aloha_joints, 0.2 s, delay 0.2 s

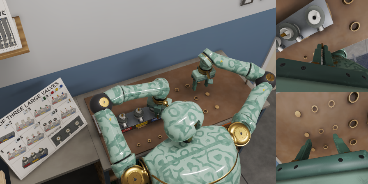R joints 133 62 -100 113 -115 121 11, 479 -302 146, 0 0 -100, 3 100 0, 62. L joints 138 9 -102 106 145 -90 77, 417 -23 127, 0 -1 -100, -64 -77 0, 6. Torso joints 177. Base. Camera -317 419 1348, 58 -26 -78, -40 -91 1
[2.407, 0.154, -1.784, 1.851, 2.536, -1.575, 1.344, 0.05, 2.323, 1.087, -1.737, 1.971, -2.006, 2.116, 0.194, 0.57, 0.177, 0.000, 0.000, 0.000]

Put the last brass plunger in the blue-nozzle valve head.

[2.384, 0.083, -1.783, 1.527, 2.639, -1.737, 1.191, 0.00, 2.323, 1.087, -1.737, 1.971, -2.005, 2.116, 0.194, 0.57, 0.177, 0.000, 0.000, 0.000]
